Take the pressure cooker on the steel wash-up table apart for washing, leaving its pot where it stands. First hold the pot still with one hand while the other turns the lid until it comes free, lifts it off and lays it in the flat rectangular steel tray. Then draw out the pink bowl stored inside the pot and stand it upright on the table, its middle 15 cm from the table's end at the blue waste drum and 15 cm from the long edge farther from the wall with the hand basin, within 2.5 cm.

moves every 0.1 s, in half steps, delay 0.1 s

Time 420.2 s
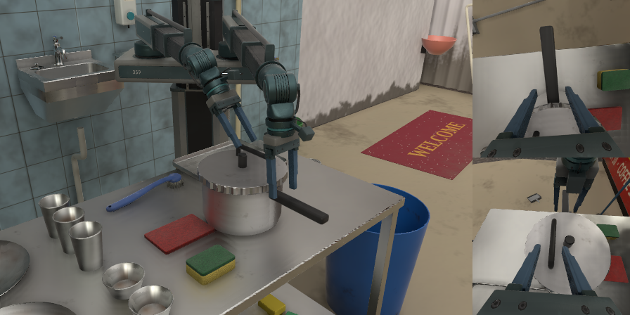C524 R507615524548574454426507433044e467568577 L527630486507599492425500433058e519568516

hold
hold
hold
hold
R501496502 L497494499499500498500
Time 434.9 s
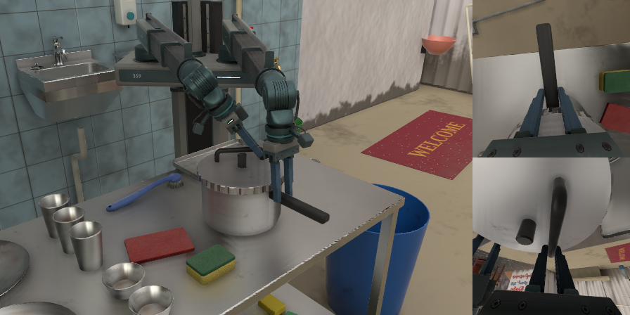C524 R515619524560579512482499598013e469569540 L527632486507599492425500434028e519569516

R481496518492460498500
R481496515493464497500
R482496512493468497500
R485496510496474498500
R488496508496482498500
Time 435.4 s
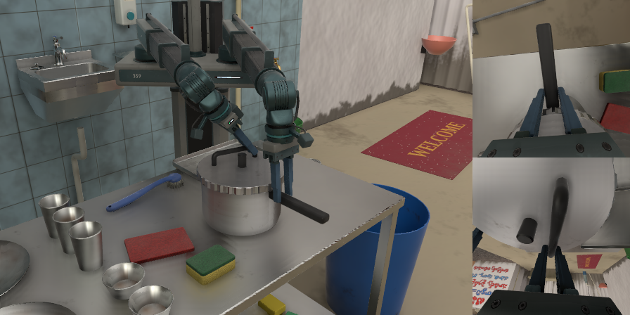C524 R511619527555579527451504587013e468569534 L527632486507599492425500434028e519569516

hold
hold
hold
R498496504499500498519
hold
hold
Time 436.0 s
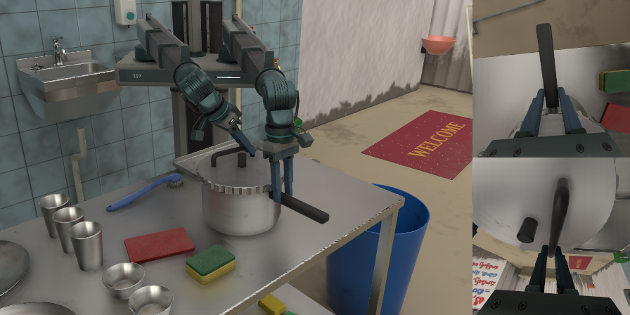C524 R510619528554579530446505584014e468569533 L527632486507599492425500434028e519569516

hold
R498496501500500500500
hold
R497490499499500496500
R491482497499500488500
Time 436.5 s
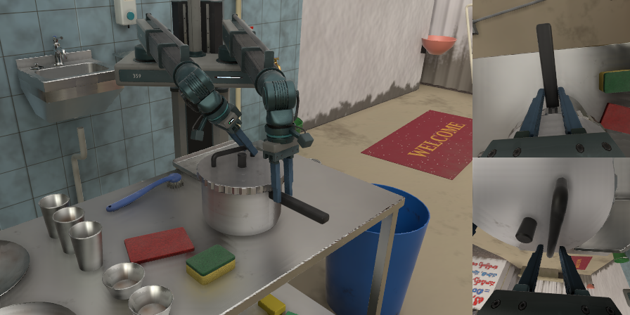C524 R510619528554578530445506584032e467569533 L527632486507599492425500434028e519569516

R484470494501498480500
R480460492502498474500
R477456491500496471500
R476454492496496469500
R477454494494496470500
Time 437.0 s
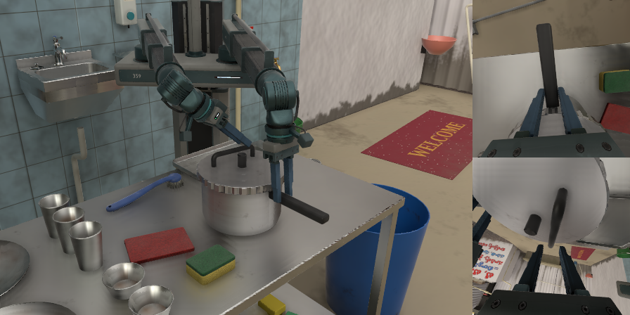C524 R504610525570564531446519582032e454569531 L527632486507599492425500434028e519569516

R477454494490496471500
R481464496502504482500
R490480499527520501500
R498490501553538518500
R501494502571550527500
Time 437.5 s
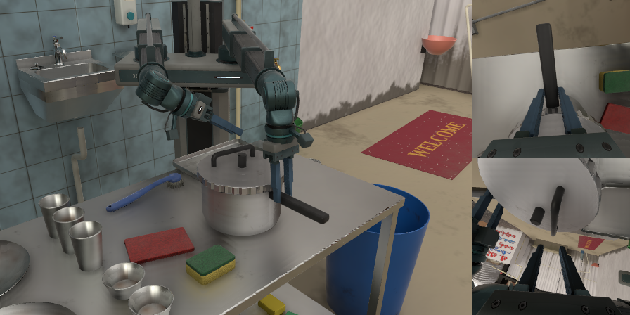C524 R501604524578554530459509591032e446569530 L527632486507599492425500434028e519569516

R499496503582558532500
R499496503584560532500
R499494503587560533500
R498494501587560533500
R498496501587560533500
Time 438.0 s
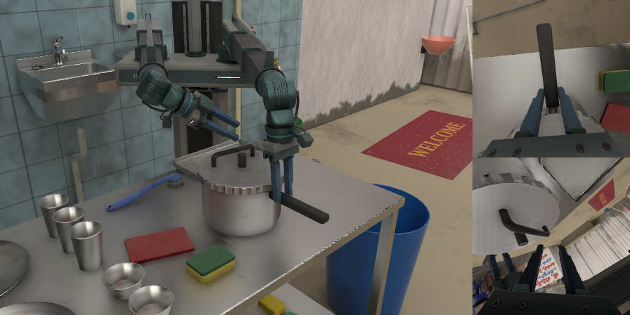C524 R501603524578554530516435574032e446569530 L527632486507599492425500434028e519569516

R499496503584560532500
R499496503584560532500
R499494503586562531500
R498494501587562533500
R498496501586560531500
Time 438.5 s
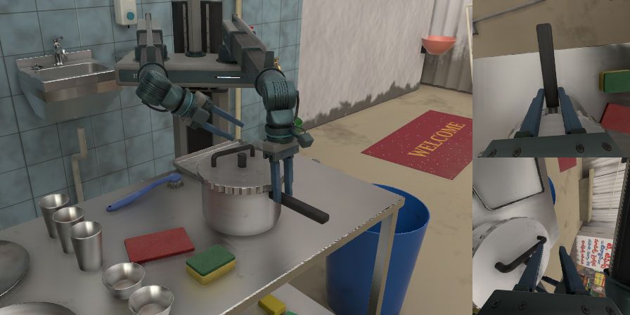C524 R501604524579554530559420488032e446569530 L527632486507599492425500434028e519569516

R501496502584560532500
R499496503586560531500
R481500489567550527500
R446510466532532519500
R428514457506518513500
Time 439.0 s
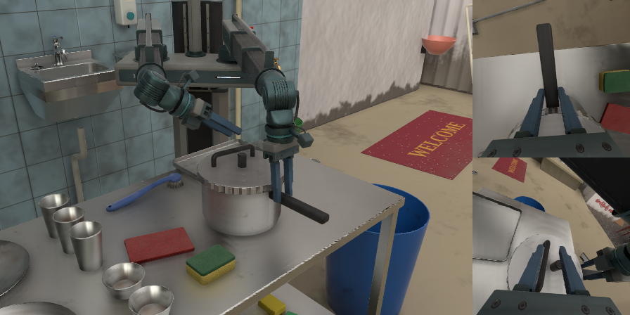C524 R496605521578557528553464423032e443569529 L527632486507599492425500434028e519569516

R434512463497512509500
R458506477
R482500491
R497496499498500501500
R499496503
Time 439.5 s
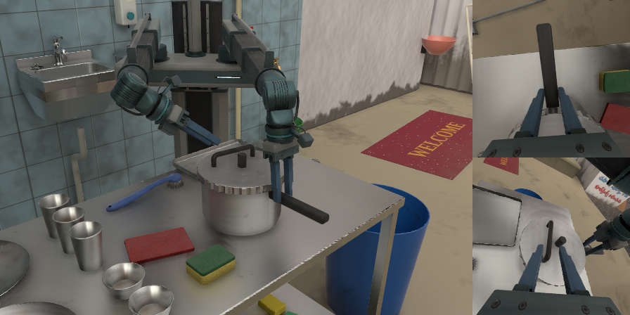C524 R486607515576560523551465421032e435569526 L527632486507599492425500434028e519569516

hold
hold
R508504504502502506500
R514516507502504513500
R521526510501506519500
R524530510498506523500
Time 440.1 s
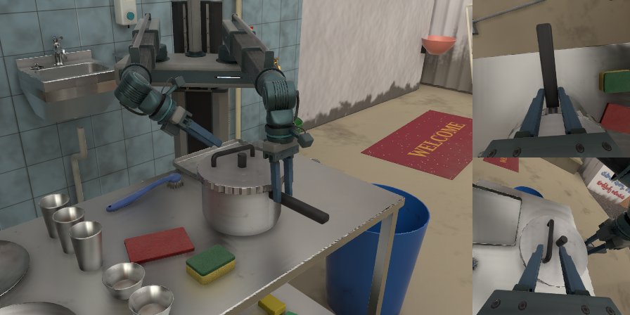C524 R488609515574564522551468420032e438569527 L527632486507599492425500434028e519569516

R523526509499506520500
R517520508498504516500
R508510504499502510500
hold
hold
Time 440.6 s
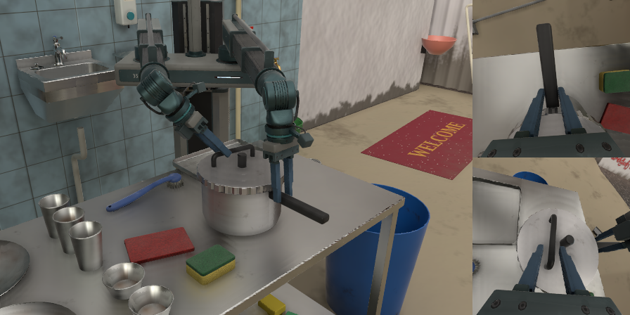C524 R493616517563575519552476418032e448569530 L527632486507599492425500434028e519569516

R499494503499500498468
hold
hold
hold
hold
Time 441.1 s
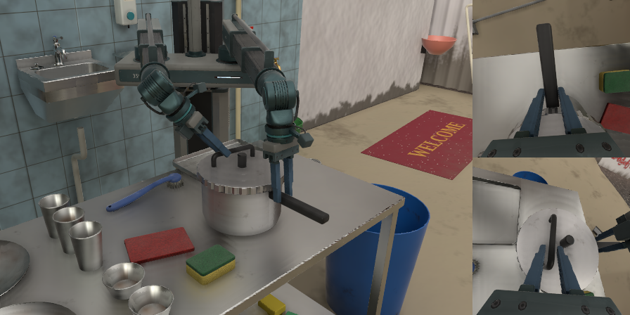C524 R493616517564575518552475418013e448569530 L527632486507599492425500434028e519569516

hold
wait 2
R496496498489490498500
R496496493477482494500
R495496489468478492500
R497496488467478494500
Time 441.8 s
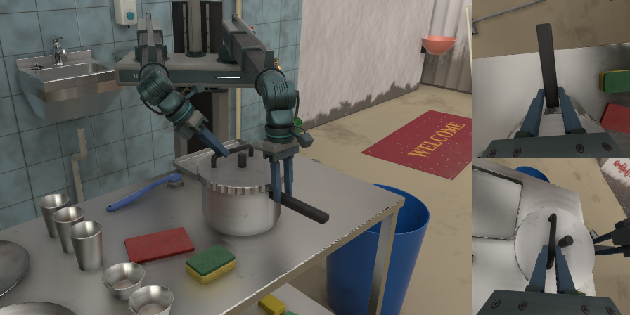C524 R493616515565575515559463428013e447569531 L527632486507599492425500434028e519569516

R497496485467478494500
R497496485467478494500
R499496484466480496500
R500496483466482496500
R502496482464482497500
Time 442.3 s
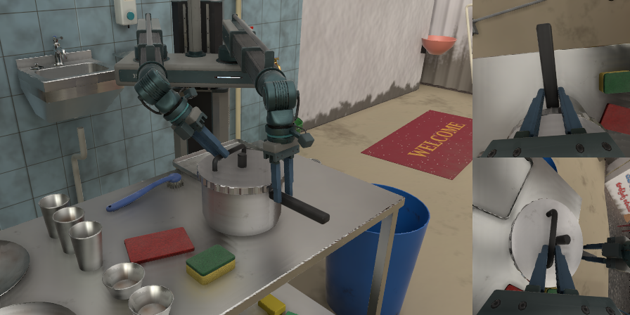C524 R492616511566575505568443455013e446569533 L528632485507599492426500433028e519569515

R504496481466482499500
R505496479466480499500
R510494479467478501500
R512494478469476501500
R515494480471476500500
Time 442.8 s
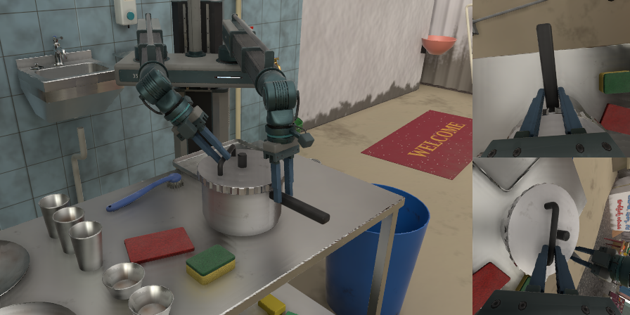C524 R494616506566575497574434488013e447569533 L528632485507599492425500433028e519569516

R517494482471474500500
R518494483472472502500
R520494484472472502500
R522494485471474500500
R522494490469476501500
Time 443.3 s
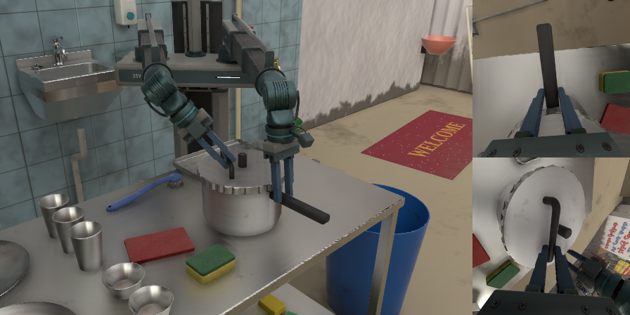C524 R498616501566575495574436523013e450569529 L528632485507599491425500434028e519569516

R522492493469478501500
R522492493469478501500
R523492494471476503500
R521492495469476504500
R521492498469478504500
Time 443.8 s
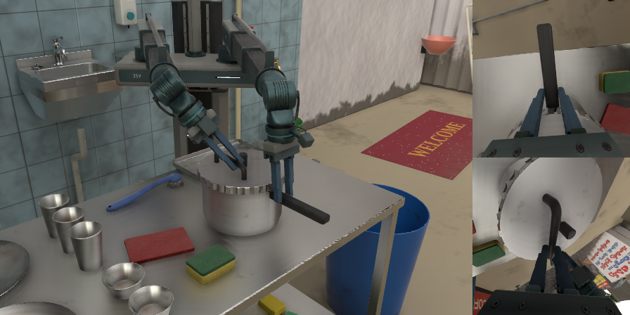C524 R502616499566575489567449555013e455569531 L528632485507599491425500434028e519569516

R519492499469478504500
R517492500469478504500
R516492502467478505500
R516492502468478507500
R516492502468478507500
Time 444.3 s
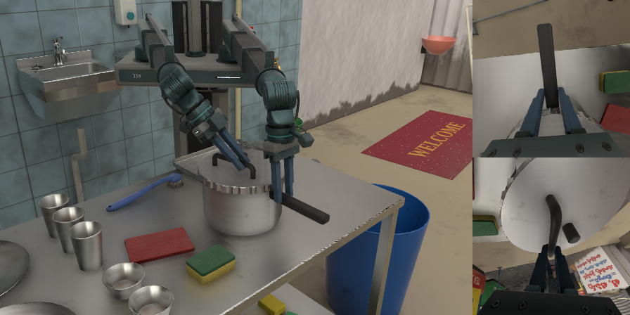C524 R505616499564575483556469577013e458569534 L528632485507599491425500434028e519569516

R514492503470476508500
R514492503470476508500
R512494504470478508500
R512494504471478510500
R512494504471478510500
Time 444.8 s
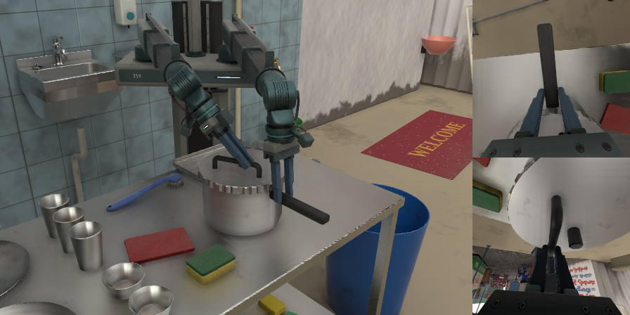C524 R509616499562574475538499593013e462569539 L528632485507599491425500434028e519569516

R512494504470478513500
R512494504470478513500
R512494507470476513500
R512494507471476515500
R512494507471476515500
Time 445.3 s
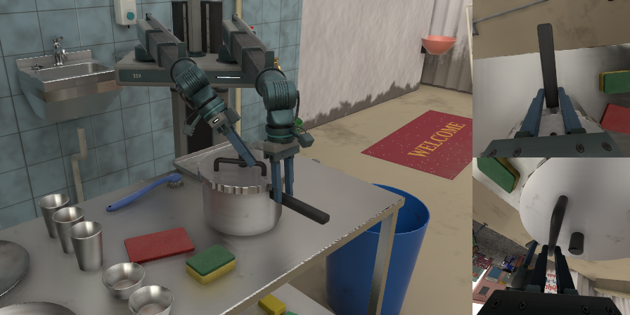C524 R511616500559574468516527595013e466569544 L528632485507599491425500434028e519569516

R512494507471478515500
R511494509473478513500
R512494511474476515500
R512494511474474515500
R512494514474474515500
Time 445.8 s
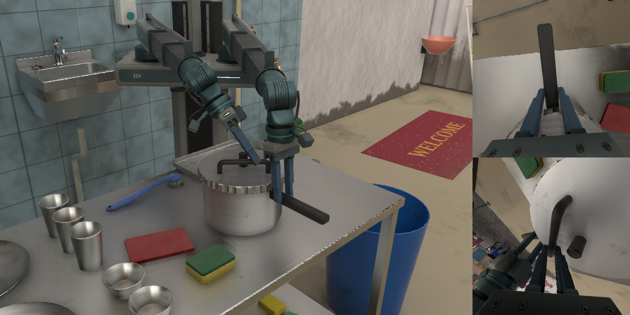C524 R514616502556574463491550586013e470569549 L528632485507599491425500434028e519569516

R513494515476472514500
R511494517478472515500
R509494520478472515500
R507494522478470515500
R507494524478468515500
